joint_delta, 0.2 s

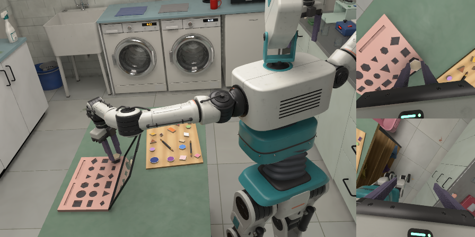R joints -2 131 36 106 -41 102 -144, 315 -307 392, 0 0 -100, 0 -100 0, 128. L joints 108 84 -122 74 101 -81 22, 372 599 43, -5 -10 -99, 57 -82 5, 36. Torso joints 397. Base. Camera -816 691 963, 79 -27 -55, -37 -92 -8

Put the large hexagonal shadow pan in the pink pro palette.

L495502499501498508501464 B500500500
